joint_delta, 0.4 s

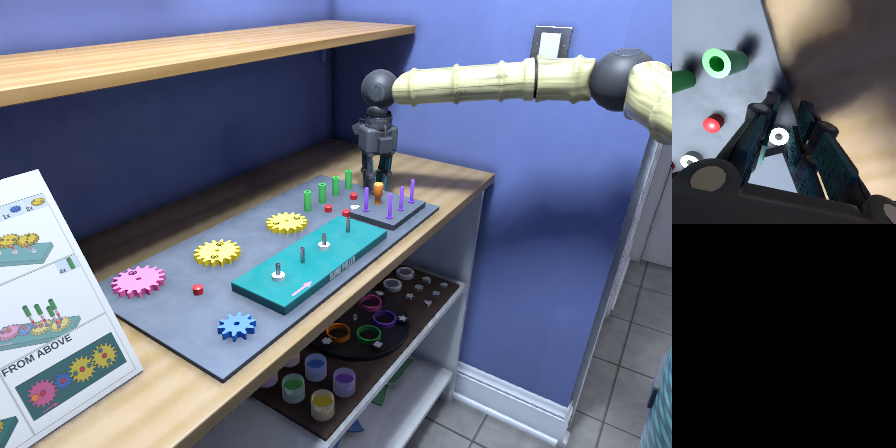R joints 102 53 72 78 99 83 -127, 859 -462 30, 0 0 -100, -49 -87 0, 21. Torso joints 560. Base. Camera 215 474 491, 57 -69 -45, -77 -64 0

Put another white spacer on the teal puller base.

R509501519505499527537479 T501 B500500500
